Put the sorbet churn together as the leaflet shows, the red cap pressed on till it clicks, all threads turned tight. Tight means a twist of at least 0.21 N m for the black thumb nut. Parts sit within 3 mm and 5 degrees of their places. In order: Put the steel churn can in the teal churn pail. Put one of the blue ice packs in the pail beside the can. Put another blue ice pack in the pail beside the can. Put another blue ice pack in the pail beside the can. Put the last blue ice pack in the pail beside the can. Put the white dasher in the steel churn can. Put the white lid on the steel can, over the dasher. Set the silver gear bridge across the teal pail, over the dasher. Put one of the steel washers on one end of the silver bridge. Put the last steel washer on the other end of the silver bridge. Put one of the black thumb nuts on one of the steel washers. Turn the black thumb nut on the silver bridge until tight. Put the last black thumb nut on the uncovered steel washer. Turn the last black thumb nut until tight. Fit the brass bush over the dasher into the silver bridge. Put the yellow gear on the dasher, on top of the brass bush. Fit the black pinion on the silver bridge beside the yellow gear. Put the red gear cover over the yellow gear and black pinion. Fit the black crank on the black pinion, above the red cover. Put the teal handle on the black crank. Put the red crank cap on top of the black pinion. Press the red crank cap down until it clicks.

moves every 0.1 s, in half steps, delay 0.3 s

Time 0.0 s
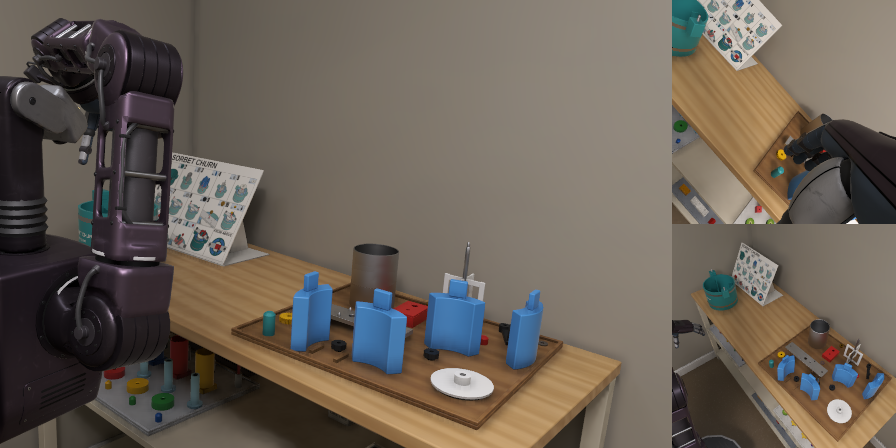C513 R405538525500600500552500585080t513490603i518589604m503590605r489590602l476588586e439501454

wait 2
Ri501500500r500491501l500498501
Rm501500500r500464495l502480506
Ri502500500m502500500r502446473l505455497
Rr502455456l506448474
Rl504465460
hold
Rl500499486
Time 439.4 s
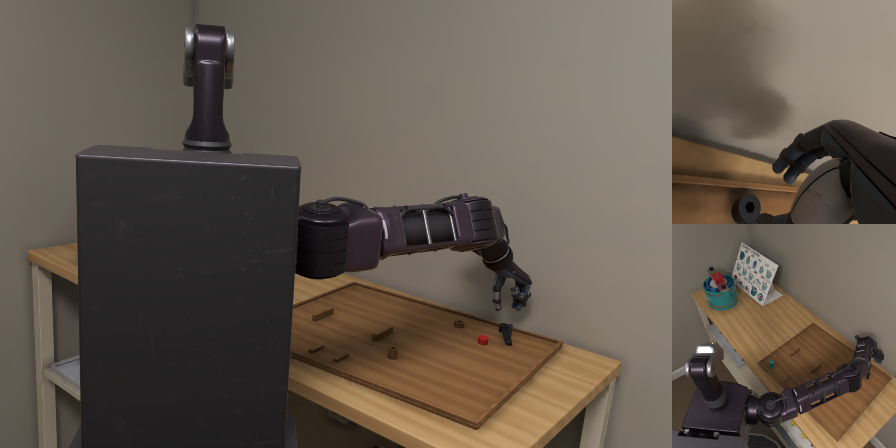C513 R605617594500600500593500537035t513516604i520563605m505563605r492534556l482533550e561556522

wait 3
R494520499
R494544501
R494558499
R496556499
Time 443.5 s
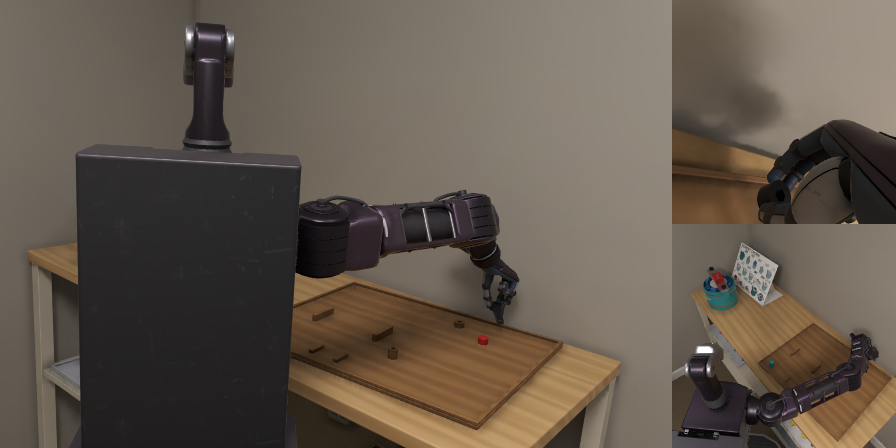C513 R593616598500600499593500538016t513524605i520551605m505553606r492535548l482534544e559554524

R356514548496500497500
R357514546496500497500
R357514546
R361514545496500499500
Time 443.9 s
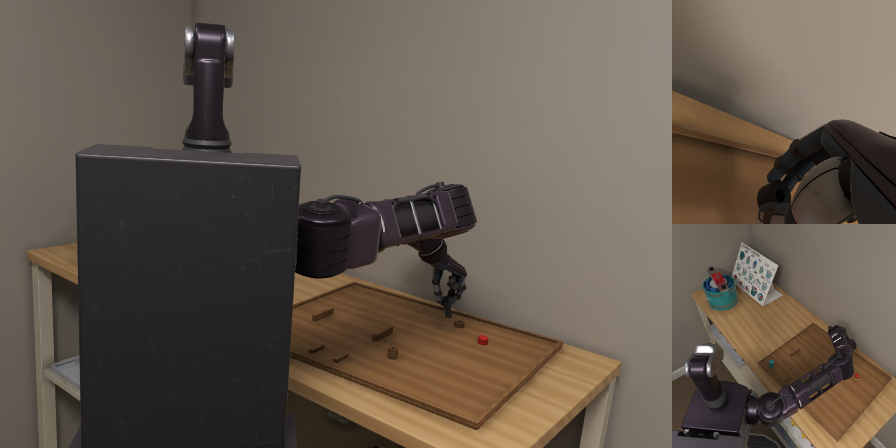C513 R566619607503600497593498538016t513524605i520551605m505553606r492536547l481535543e550553535

R372516541496500497500e406516557
R405524531e418518543
R441530519
R474522507
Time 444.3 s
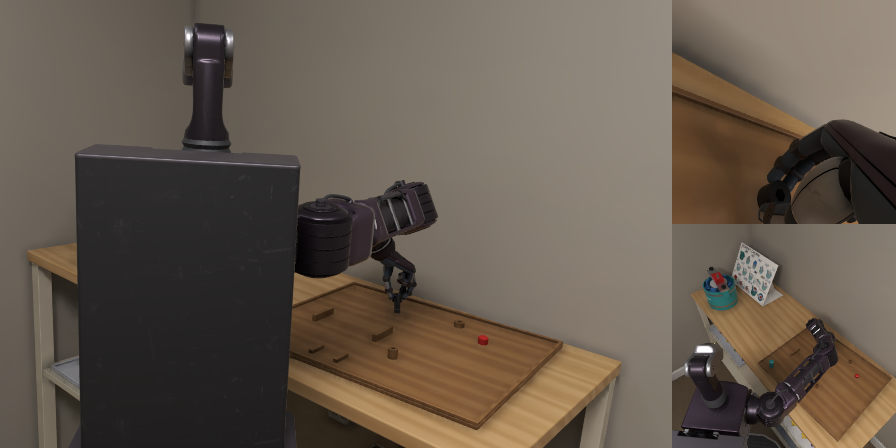C513 R539622616504600495593498538016t513524605i520551605m505553606r492536547l481535543e533556547

hold
hold
hold
R498498498
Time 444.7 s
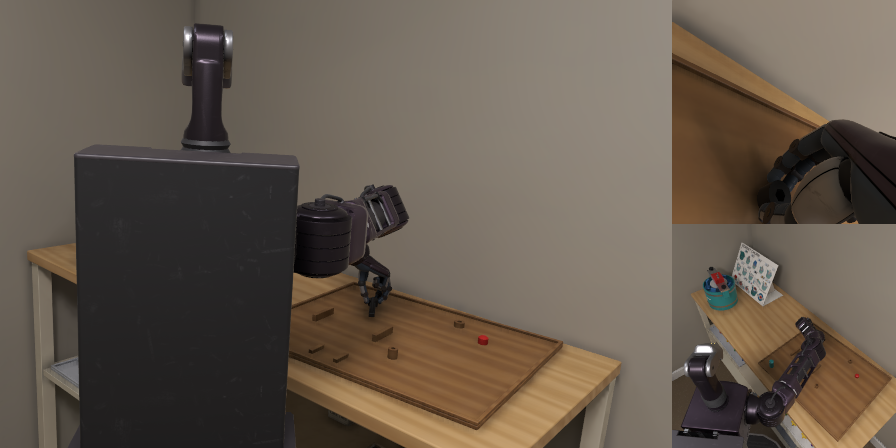C513 R531627619505600495593498538016t513524605i520551605m505553606r492536547l481535543e525559550

hold
R501498496
hold
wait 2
R498504500
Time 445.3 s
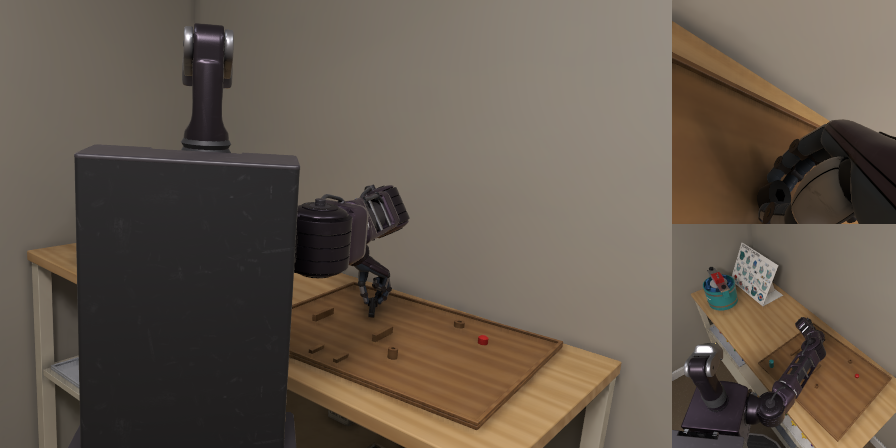C513 R532627619505600495593498538016t513524605i520551605m505553606r492536547l481535543e526559550

R498512500498500502500
hold
hold
hold
Rt501517495i498492498m500490496
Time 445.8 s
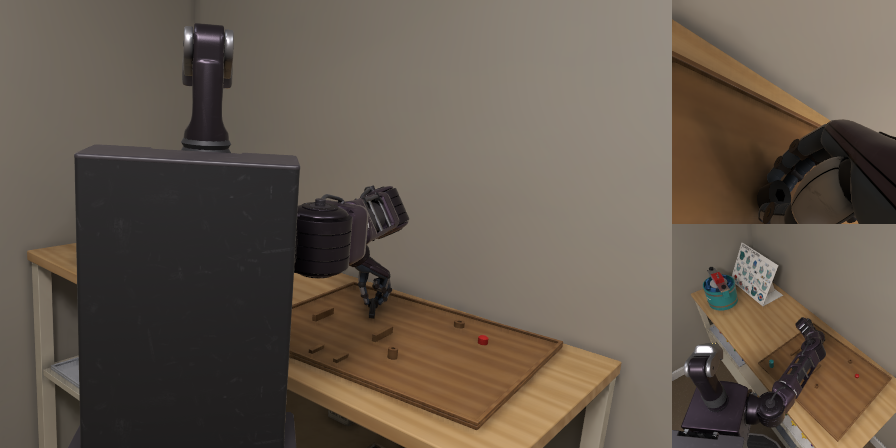C513 R532628619504600494593499538016t513524605i520551605m505553606r492536547l481535543e525560551

Rt500506499i499497499m500497499
Rt500499500i500501500m500501500
Rt500497500i500503500m500503500
Rt500496500i500505500m500505500
Rt500491499i500512499m500510499r500500503l500499503
Rt500494500i500510500m500508500r500499503
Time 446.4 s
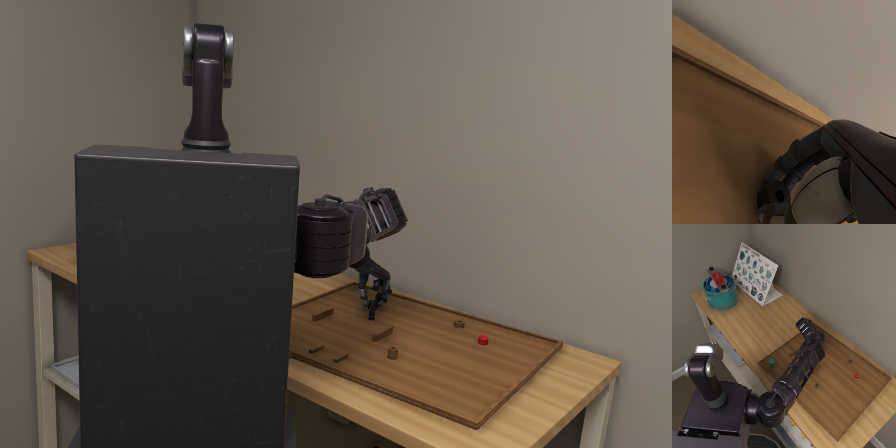C513 R531628619504600494593499538019t513522605i520552605m505555606r492536547l481535543e525560551

Ri500507500m500504499r500500505l501498505
Rt499500500m500501500r500500503l500500503
Rt500501500r500500503
R498494498l500500501
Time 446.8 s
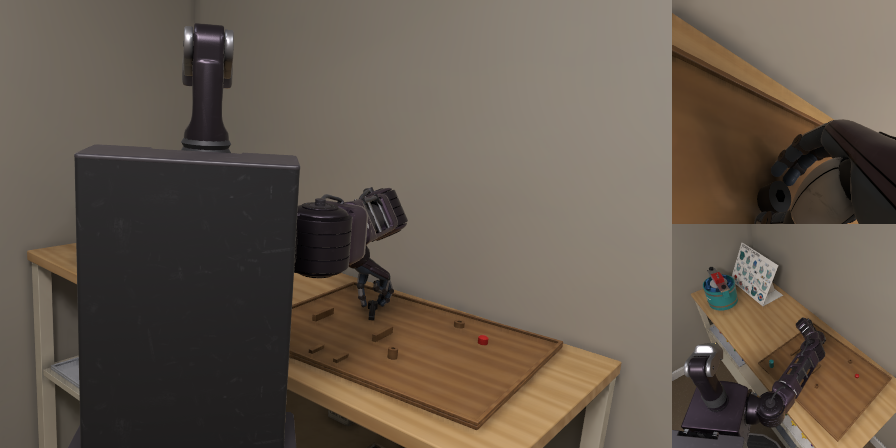C513 R532628619504600494593499538036t513515605i520563605m505564605r492535550l481534545e525560551

R498474498r500500502l500500501
R500450498
R498438498r500500501l500500501
R498442498r500499501e507460495
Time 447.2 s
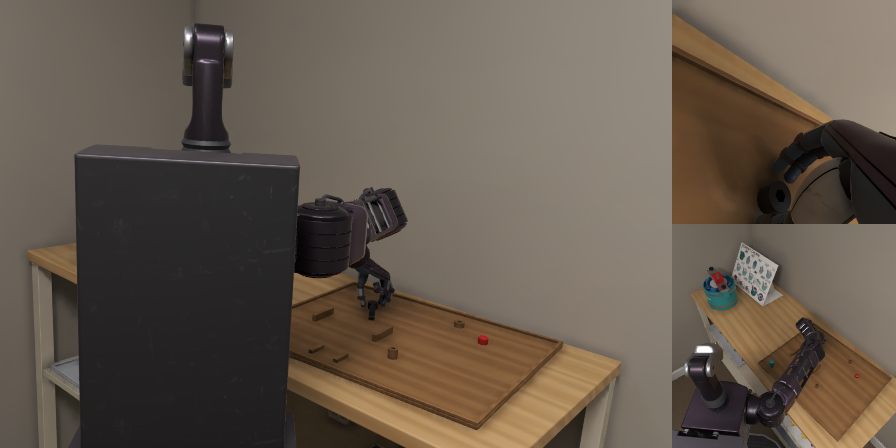C513 R532628619504600493593499538036t512515605i520563605m505564605r492535553l481534548e525559550

R498462498r500499501l501499501
Rr500499501l501499501
hold
hold
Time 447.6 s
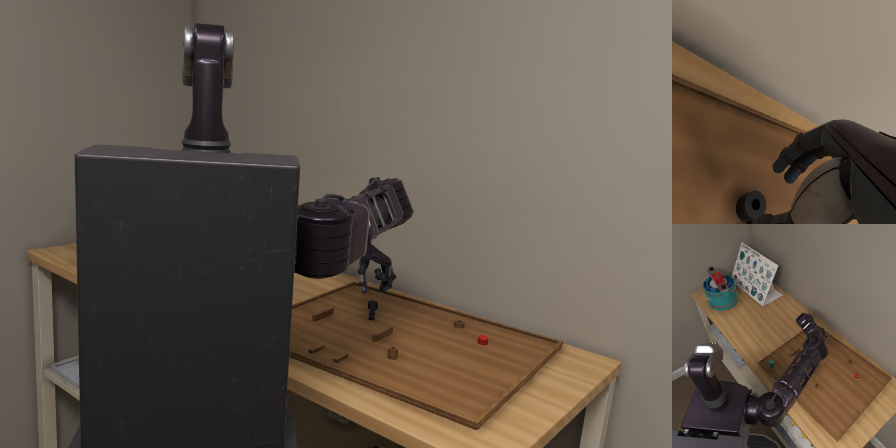C513 R532617619504600494593499538035t513515605i520563605m505564605r492535555l481534549e527552550

R498498498502484500500
R496496497502468502500
R499494496502448502500
R498496498502434502500
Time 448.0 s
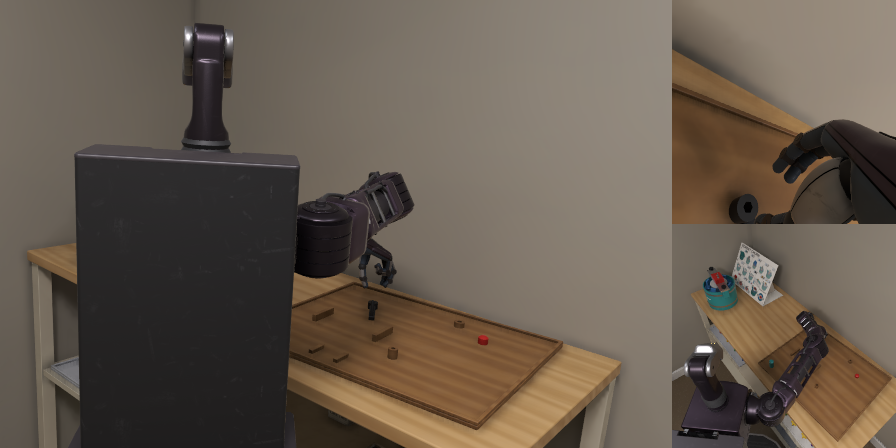C513 R532616619504600494592499538035t513515605i520563605m505564605r492534555l482533550e528552549

R498496498504424503500
R498494498504422503500e561494459
R499494496502420500500
R499494496502418500500
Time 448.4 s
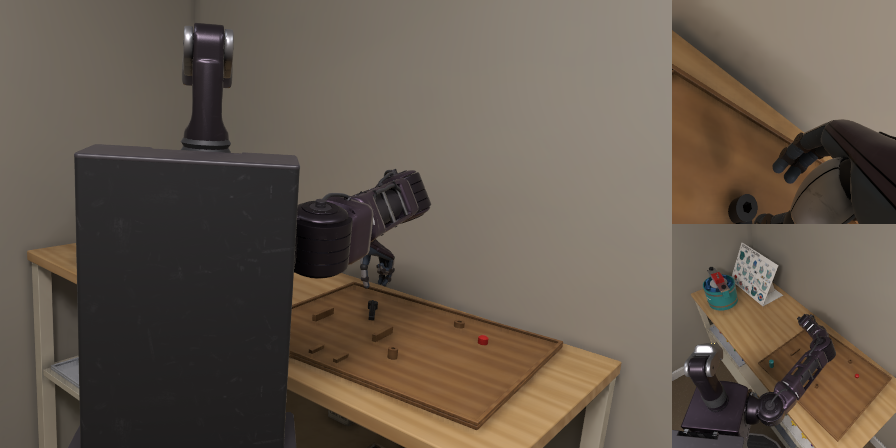C513 R532616619504600496572499569035t513515605i520563605m505564605r492534555l482533550e539550543

R499496496502418500500e539502469
R499498496502418500500
R498498498500418498500
R498496498500420498500
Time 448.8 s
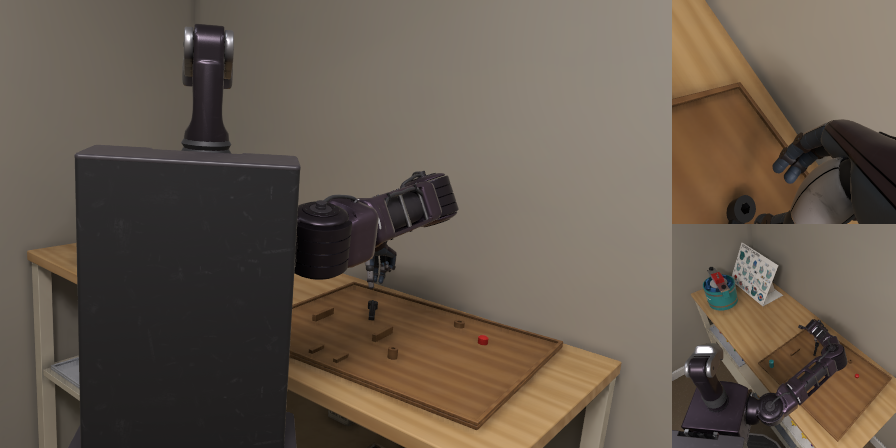C513 R532615619505600500526499597035t513515605i520563605m505564605r492534555l482533550e548550536

R498496498503420496500
R500498498503418496500
R498500498503420496500
R496502497503424496500
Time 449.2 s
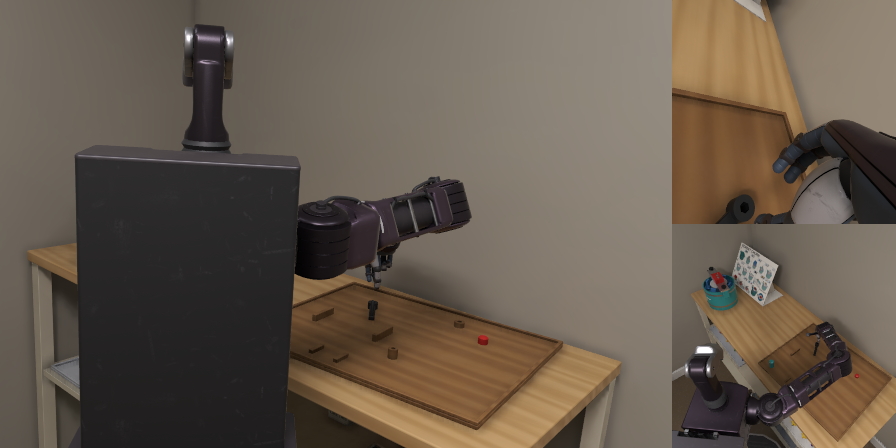C513 R531615619506600503472499596035t513515605i520563605m505564605r492534555l482533550e552553533

R496504497503440496500
R496506497501456496500
R496504497501476496500
hold
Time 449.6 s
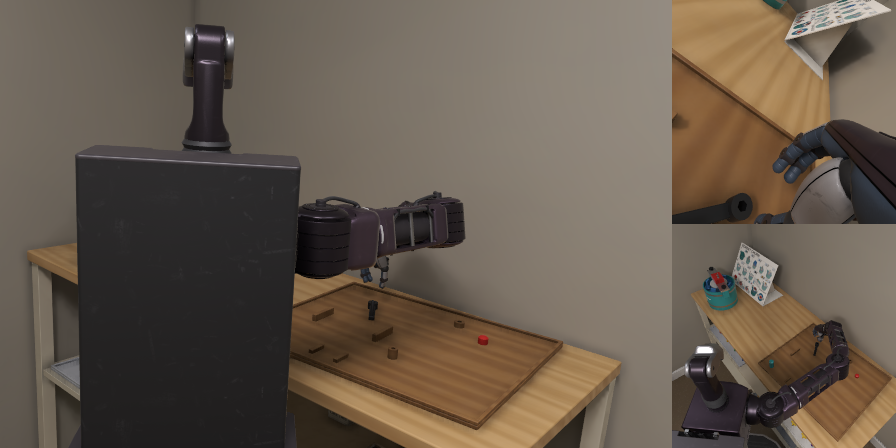C513 R532615619505600507429499570035t513515605i520563605m505564605r492534555l482533550e548561536

hold
hold
R499524496
R499548496
